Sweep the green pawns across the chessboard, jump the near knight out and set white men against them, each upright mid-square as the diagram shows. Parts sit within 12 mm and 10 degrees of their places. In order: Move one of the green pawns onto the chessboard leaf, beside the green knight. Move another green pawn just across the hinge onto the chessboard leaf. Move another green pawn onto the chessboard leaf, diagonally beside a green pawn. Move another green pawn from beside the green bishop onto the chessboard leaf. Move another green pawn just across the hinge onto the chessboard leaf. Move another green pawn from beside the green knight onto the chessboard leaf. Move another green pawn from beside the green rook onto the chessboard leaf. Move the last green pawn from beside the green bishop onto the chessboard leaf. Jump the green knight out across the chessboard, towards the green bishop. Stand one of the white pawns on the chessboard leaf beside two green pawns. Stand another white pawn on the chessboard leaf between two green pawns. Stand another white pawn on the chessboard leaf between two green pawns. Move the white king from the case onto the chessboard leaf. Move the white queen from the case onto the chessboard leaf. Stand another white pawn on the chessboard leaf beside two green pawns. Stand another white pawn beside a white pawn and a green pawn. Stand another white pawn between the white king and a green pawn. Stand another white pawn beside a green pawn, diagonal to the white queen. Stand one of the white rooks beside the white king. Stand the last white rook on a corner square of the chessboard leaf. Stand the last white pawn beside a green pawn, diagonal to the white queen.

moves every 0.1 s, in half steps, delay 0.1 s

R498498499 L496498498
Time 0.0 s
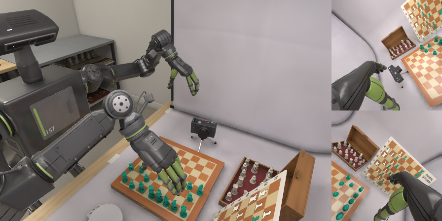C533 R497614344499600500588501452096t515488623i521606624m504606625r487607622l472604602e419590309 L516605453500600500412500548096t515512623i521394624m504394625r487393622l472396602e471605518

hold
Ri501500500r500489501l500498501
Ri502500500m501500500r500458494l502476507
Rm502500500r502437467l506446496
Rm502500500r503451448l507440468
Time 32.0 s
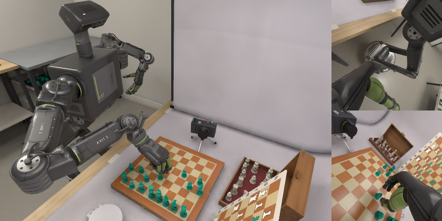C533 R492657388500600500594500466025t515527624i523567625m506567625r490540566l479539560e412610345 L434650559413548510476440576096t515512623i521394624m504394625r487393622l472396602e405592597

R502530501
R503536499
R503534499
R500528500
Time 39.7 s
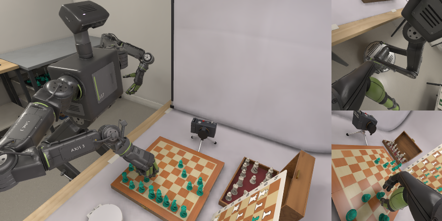C533 R479662386500600500600500491025t515527625i524567626m507567626r490540566l478539560e393606343 L434650559413548510476440576096t515512623i521394624m504394625r487393622l472396602e405592597

R503518499
R501510498
hold
hold
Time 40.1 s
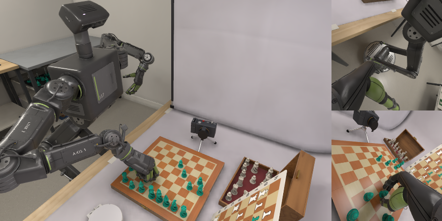C533 R479666386500600500600500491025t515527625i524567626m507567626r490540566l478539560e393607343 L434650559413548510476440576096t515512623i521394624m504394625r487393622l472396602e405592597

R503500499t500507500i500493500m500494500
hold
Rt500507499i500493499m500494499
Rt500506499i500493499m500494499
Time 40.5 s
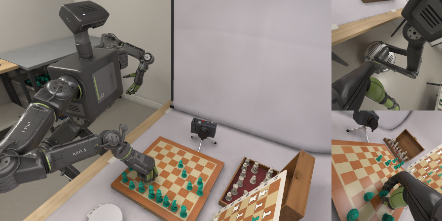C533 R479666386500600500600500491014t515533625i524561626m507561626r490540566l478539560e393607343 L434650559413548510476440576096t515512623i521394624m504394625r487393622l472396602e405592597

Rt500503500i500496500m500494500
Rt501500500i499500500m500498500
Rt501506498i499498499r500500499l501500499
Rt501509497i499497498m499499498r500500497l501500497
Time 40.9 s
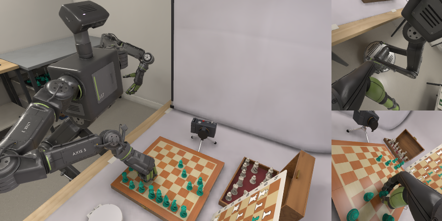C533 R479666386500600500600500491011t515533625i524559626m507558626r490540566l478539560e393607343 L434650559413548510476440576096t515512623i521394624m504394625r487393622l472396602e405592597

R500498500t500506498i500497499
R502484501r500500497l500500497
R506470501500502500500i499496499r500500497
R521458512500510500500l500501498
